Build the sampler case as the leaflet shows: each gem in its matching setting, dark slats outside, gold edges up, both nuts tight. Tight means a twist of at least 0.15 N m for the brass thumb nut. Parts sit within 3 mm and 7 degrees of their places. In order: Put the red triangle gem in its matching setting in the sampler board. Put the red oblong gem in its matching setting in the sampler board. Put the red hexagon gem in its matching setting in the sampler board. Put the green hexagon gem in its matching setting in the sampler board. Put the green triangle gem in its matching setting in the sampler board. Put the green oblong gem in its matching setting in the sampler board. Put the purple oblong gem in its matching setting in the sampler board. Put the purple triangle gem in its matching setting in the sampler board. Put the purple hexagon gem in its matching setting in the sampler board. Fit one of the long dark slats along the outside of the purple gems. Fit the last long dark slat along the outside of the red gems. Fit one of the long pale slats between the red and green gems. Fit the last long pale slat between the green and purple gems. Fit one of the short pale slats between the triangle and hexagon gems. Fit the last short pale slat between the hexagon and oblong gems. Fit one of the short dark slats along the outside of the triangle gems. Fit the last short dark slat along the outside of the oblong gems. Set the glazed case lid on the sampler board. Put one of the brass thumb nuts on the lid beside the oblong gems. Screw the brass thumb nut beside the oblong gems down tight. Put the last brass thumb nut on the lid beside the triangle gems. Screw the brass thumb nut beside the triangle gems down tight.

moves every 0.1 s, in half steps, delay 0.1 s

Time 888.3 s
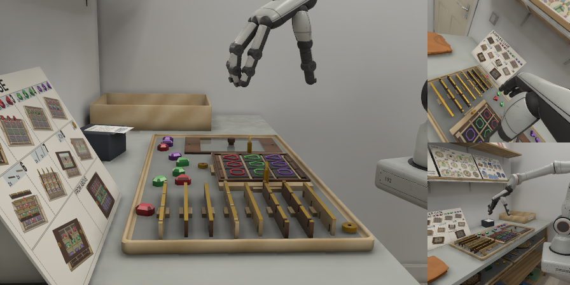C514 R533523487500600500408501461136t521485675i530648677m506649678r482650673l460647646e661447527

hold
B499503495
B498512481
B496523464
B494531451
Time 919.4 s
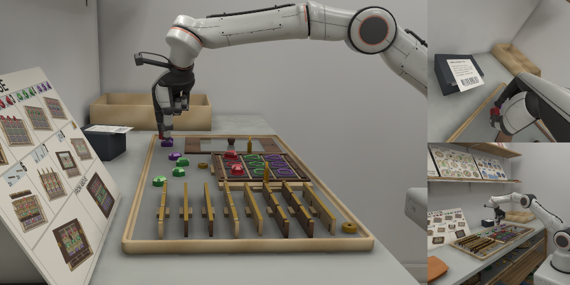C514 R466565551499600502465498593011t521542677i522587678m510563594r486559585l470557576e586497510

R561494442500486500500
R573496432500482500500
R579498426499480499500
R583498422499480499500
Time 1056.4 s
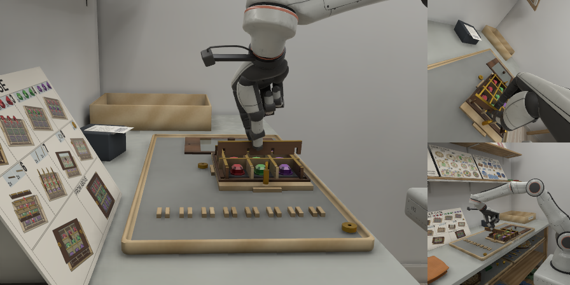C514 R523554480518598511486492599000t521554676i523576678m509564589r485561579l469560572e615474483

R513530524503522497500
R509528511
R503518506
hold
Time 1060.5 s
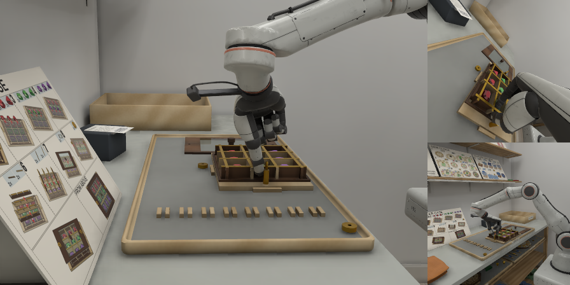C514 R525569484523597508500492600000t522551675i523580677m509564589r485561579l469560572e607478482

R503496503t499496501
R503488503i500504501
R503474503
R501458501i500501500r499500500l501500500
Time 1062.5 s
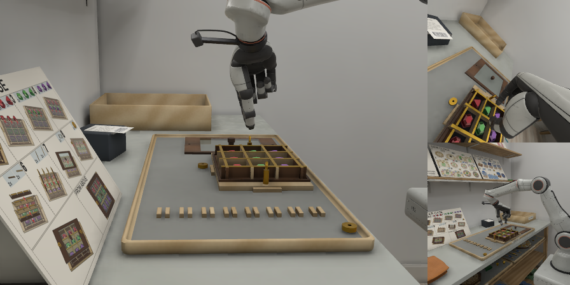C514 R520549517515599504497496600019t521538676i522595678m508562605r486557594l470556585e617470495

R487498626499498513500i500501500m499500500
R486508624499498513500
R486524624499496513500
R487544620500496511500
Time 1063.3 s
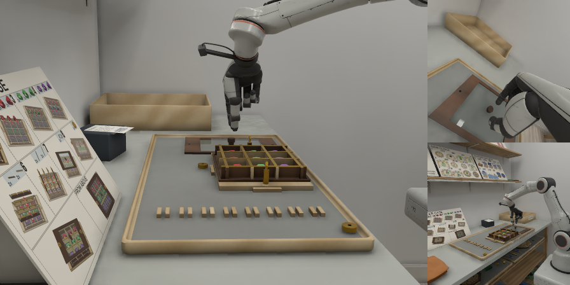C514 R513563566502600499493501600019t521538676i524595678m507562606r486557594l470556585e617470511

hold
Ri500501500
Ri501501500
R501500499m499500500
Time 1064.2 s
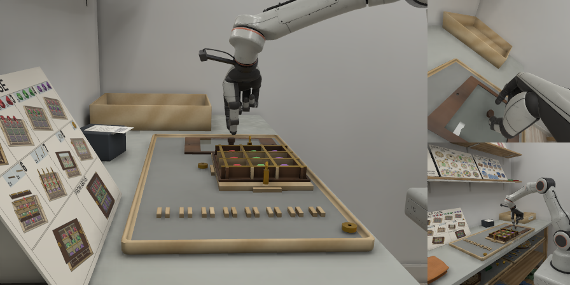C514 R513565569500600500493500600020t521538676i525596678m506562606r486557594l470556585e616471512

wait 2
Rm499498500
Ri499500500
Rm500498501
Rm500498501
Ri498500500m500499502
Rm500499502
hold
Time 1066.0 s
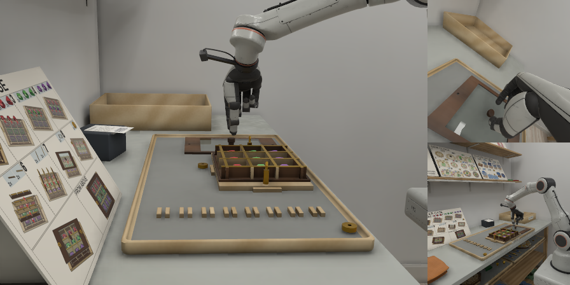C514 R513565568500600500493500600016t521538676i523596678m508555613r486557594l470556585e617471512

Rm500499502
Rm500500502
Rm500500502
Rm500500502
Rt500501500i498499499m500508490r500500499
Rt501505500i499495499m500507488r500501497l501500498
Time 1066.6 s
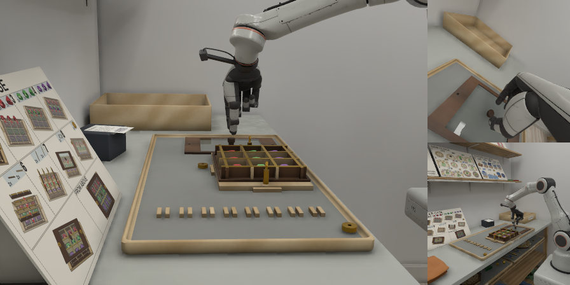C514 R513565569500600500493500600016t521538676i523596678m509554616r486557594l470556585e617471512

Rt500501500i499499500m500506493r500501500l501500500
Rt500503499i500496499m500501498r500500499l500500499
Rt500497500i499502500m500501501r500500502l500500501
Rr500500501
hold
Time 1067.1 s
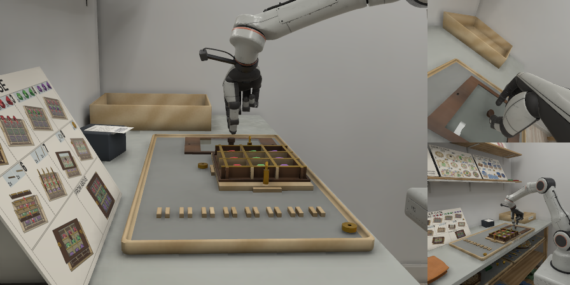C514 R513565569500600500493500600015t522541676i522593677m509561605r486557593l470556584e617471512

R501504499
R503516497
R503522497
R501516499501500501500
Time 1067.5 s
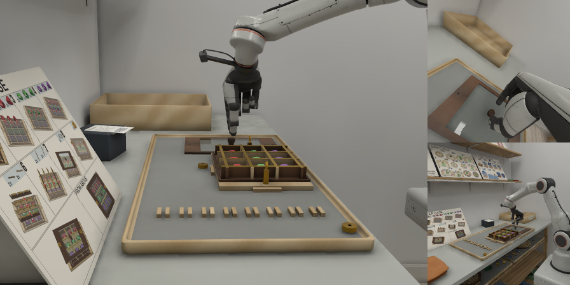C514 R513567568500600500493500600019t522538676i522595678m509562605r486557594l470556585e616471512

R501514499
R501520499
R501522499
R503514500
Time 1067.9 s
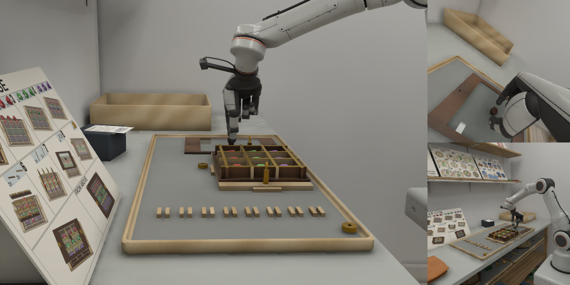C514 R513571568499600500493500600019t522538676i522595678m509562605r486557594l470556585e615472513

R503504500
hold
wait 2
Rt500504500i500497500
hold
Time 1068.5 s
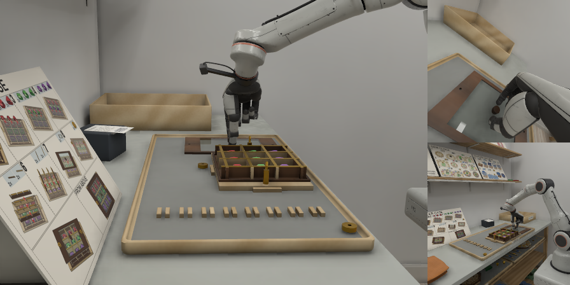C514 R513574568499600500493500600019t522538676i522595678m509562605r486557594l470556585e615472513

Ri500497500
Rt500503500i500497500
Ri500497500
Rt499502500i500497500
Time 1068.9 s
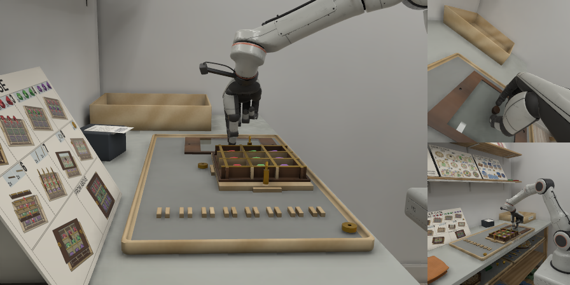C514 R513573568499600500493500600013t522543676i522592678m509562605r486557594l470556585e615472513

Rt499502500i500496500
Rt500503500
Ri500496500m499500500
Rt500503500i501496500
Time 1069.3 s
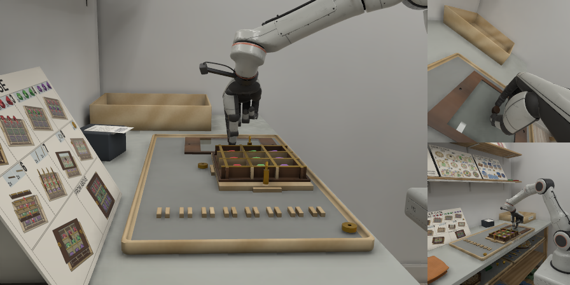C514 R513573568499600500493500600008t521546676i522588678m509562605r486557594l470556585e615472513

Ri500501500
Rt500499500i499499499m501500500
Rt500505499i500493498m501500498r500500498l500500499
Rt501511497i501486496m501499495r500500496l500500496
Rt502516495i503483495r500500496l501501496
Rm500500495r500500496l501501496
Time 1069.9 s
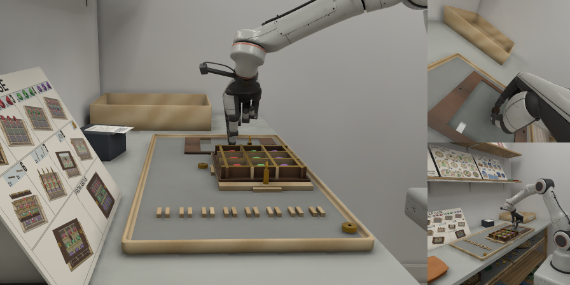C514 R513574568499600500493500600004t521548676i522585678m509562602r486557591l470556582e615472513

Rt501513496i502487496m500500495r500500496l501501496
R500494500t501507498i501492498r500500496
R500486500m500500496r500501496l500501497
R503472500t501506498i501494498m500500496r499501496l500501497
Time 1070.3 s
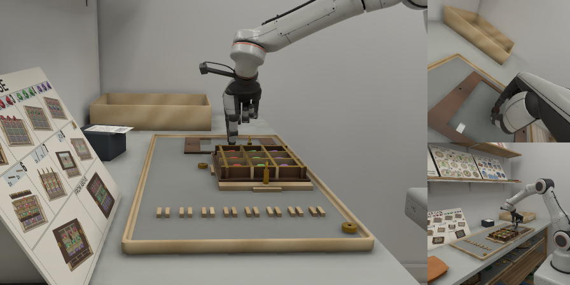C514 R513573568500600500493500600005t522548676i522585678m509562597r486557586l470557578e615472513

R504450496500498500500m500500496r499501496l500501497
R506426489500492500500t501508498i501492498m500500496r499501497l500501497
R507416476500482500500t501510497i501490497m500501496r500502497
R510416462500472500500t501512497i502488497l500501498
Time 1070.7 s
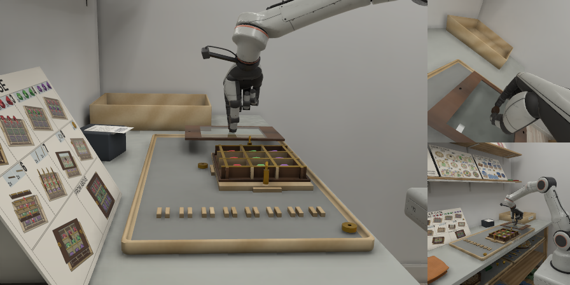C514 R513561567499600500489500599005t522547676i522586678m510562592r486558581l469559574e619470512

R514438449500462500500t501513497i502487496m500502498r500502498
R515466445500458500500t501515496i502485495r499502499
R514486441500456500500t501516495i502484494
R514494441500456500500i502483495
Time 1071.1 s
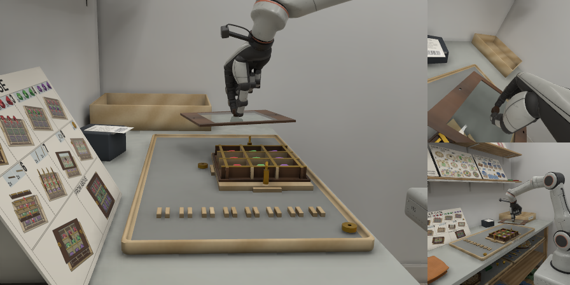C514 R516550555500600501461499592005t522548676i522585678m510564589r486561579l469559572e632464508

R515498442499456501500
R517498441497456500500
R515498439497456500500
R514496441499456501500
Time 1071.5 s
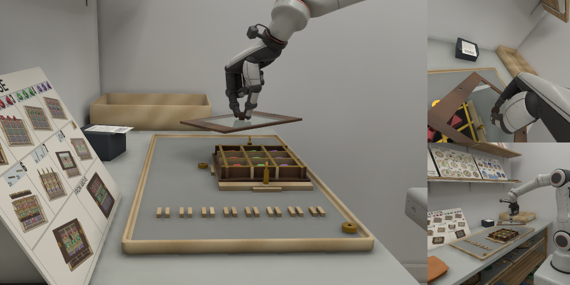C514 R519550542500600501432499573005t522548676i522585678m510564589r485561579l469559572e643461505

R514496443499456501500
R514498443497456500500
R514498443497456500500
R514498441496454501500
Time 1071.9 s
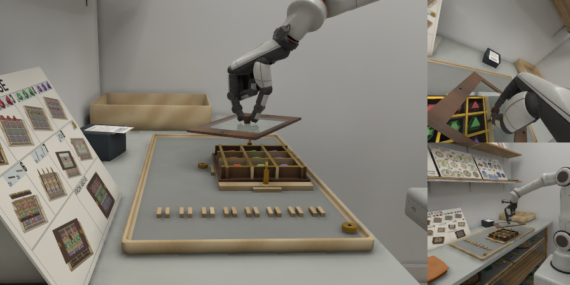C514 R521550529500600501411499546005t522548676i522585678m510564589r485561579l469559572e652460503

R514498441496456501500
R514500441497456500500
R513506442497456500500
R511520446497460500500
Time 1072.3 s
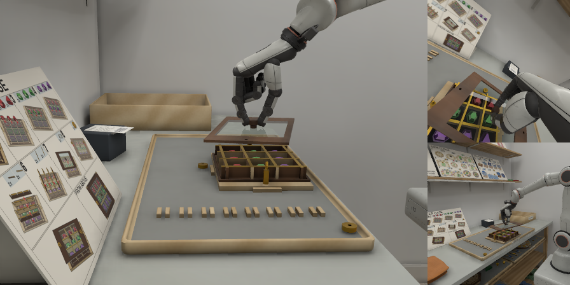C514 R524550516500600501401499514005t522548676i522585678m510564589r485561579l469559572e657460502

R510528456496468499500
R508526472494480500500
R504516487496488501500
R501506496497496500500
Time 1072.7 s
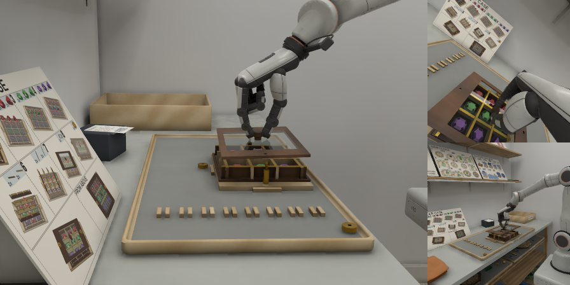C514 R526556507500600500400500492005t522548676i522585678m510564589r485561579l469559572e657460502

hold
hold
hold
R503498503496498504500
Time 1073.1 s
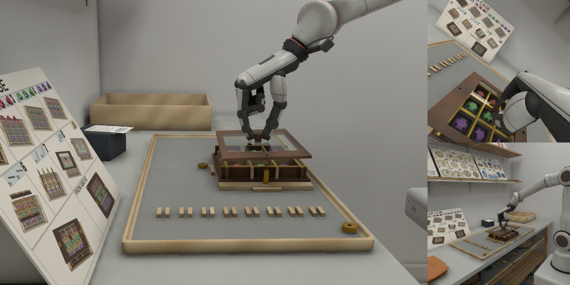C514 R526556507500600499400500492005t521548676i522585678m510564589r485561579l469559572e656460503

R504500504494498508500
R504504504
R503508503
R501510501
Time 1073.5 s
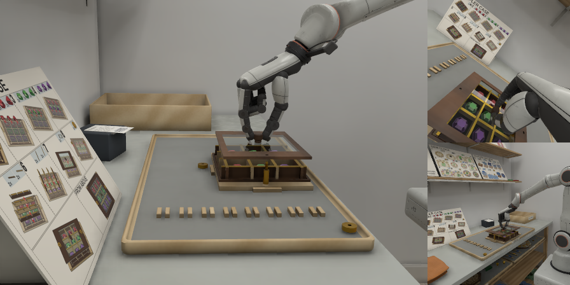C514 R526557507496600497401496491005t521548676i522585678m510564589r485561579l469559572e658460502

R500510500
R500508500
R503508500
R501510501
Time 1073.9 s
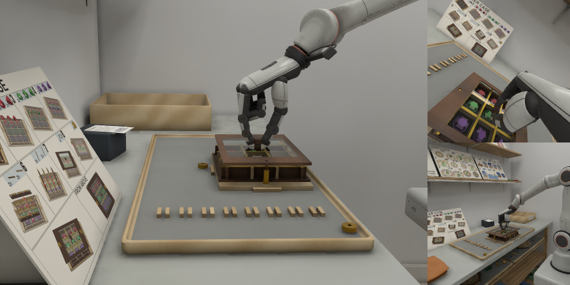C514 R526560507496600497400496491005t521548676i522585678m510564589r485561579l469559572e657460503

R501512501
R500512500
R501508499
R503504500
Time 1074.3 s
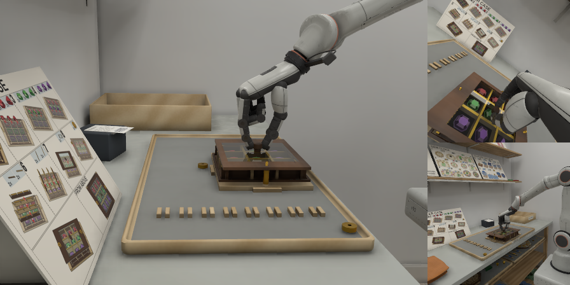C514 R526563507496600497400496491005t521548676i522585678m510564589r485561579l469559572e656460503

R501500501
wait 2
R501502501t501508498i502491497
Rt500501500i500500501
Rt500499500i500501500
Rt500498500i500501500
Rt500498500i500501499
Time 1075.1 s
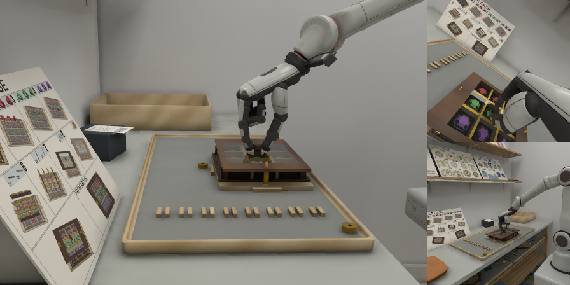C514 R526563508496600497400496491007t521547676i522587679m510564589r485561579l469559572e656460503

Rt500497500i499502500
Rt500491500i499509499m500497504r500498505l501498504
Rt500489500m500499505l500498504
Rt500489501i500505500m499499511r501496506l501497508
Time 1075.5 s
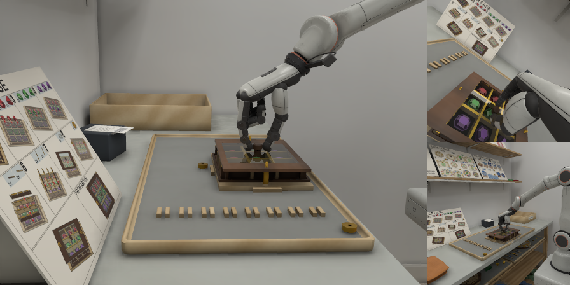C514 R526563508496600497400496491012t521543676i522590678m510563590r485560581l469559573e655460503

Rt500492500m499501507r500498507l500499505
R500496500m500500504r500499506l501500504
R501490499m500500503r500501505l501500502
R503480500t500502501m500500503r500500503l501500502
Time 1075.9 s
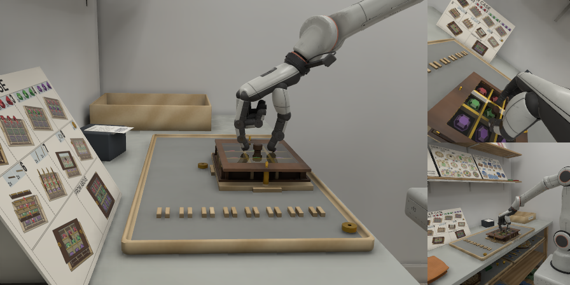C514 R526563508496600497400496491025t521532676i522596678m509562599r486557590l469557581e655460503

R501472501t500505501m500500503r500500503l500500502
R501470501m500500503l500500502
R500478500t500503500m500500503
R500486500m499500503l501499501
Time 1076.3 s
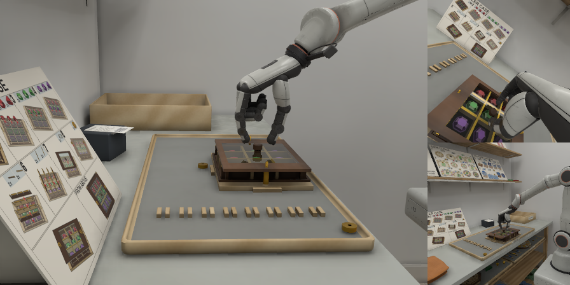C514 R526558508496600497400496491022t521536677i522596678m509562603r486557593l469556583e658460502

Rt500501500
Rm500500501
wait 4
R500500500
hold
hold
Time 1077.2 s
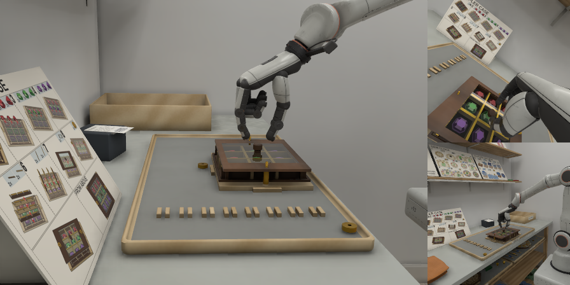C514 R526556507496600497400496491020t522537677i522596678m509562605r486557594l470555584e658460502

hold
Rt499499500i499502500
Rt499488502i498515502
Rt500469502i499534502
Rt501458500i500540500
Rt501466498i501534496
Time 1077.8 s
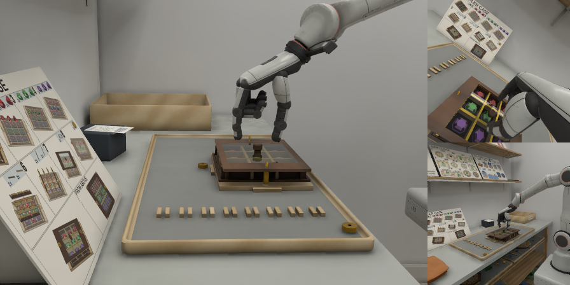C514 R526556507496600497400496491055t521516679i520622681m509562605r486557594l470555584e658460502

Rt500477496i501519496
Rt500489497
hold
hold
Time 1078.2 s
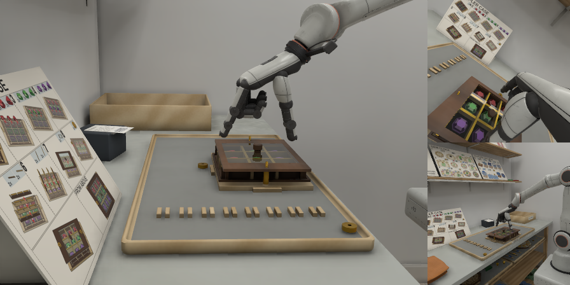C514 R526556507496600497400496491098t521485676i521647677m509562605r486557594l470555584e658460502

R496500501500494500500t500509501i500495501
R492498503500488500500t500515501i500489501
R484500504500478500500t500515501i500488501
R477498503501468501500t500512500i500491499
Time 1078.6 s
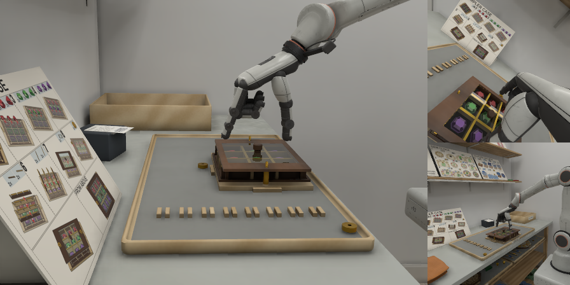C514 R525556508497600497401496484081t522497677i521637679m509562605r486557594l470555584e656460503

R470500504500460500500t500513500i500491499
R469498506500458500500t500513500i500489500
R469498506500458500500t500513500i500488500
R470498504500458500500t500510498i500487500
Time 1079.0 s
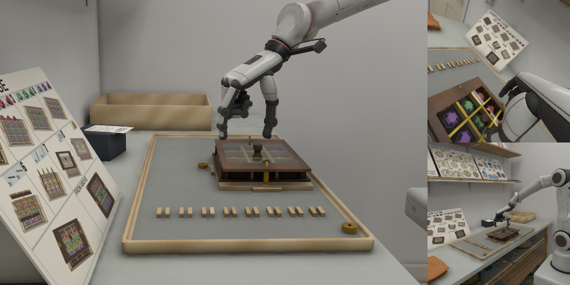C514 R518556509498600497411497455059t522512677i521624678m509562605r486557594l470555584e645461506

R469500506500458500500t500509494i500488494
R467500504500458500500t500509488i500488486
R469500503499458499500t501508485i502488480
R470500504500458500500t500503492i502490486
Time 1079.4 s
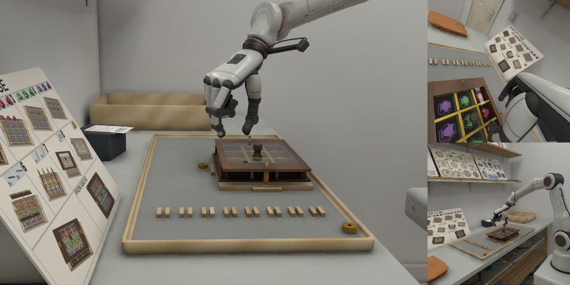C514 R511556509499600498430497428036t522526667i522605667m509562605r486557594l470555584e630465510

R470500507500458500500t501505490i502491493
R469498506500458500500t501510493i500498498
R470500504500458500500t501505495i500496500
R470502504500458500500i500498500
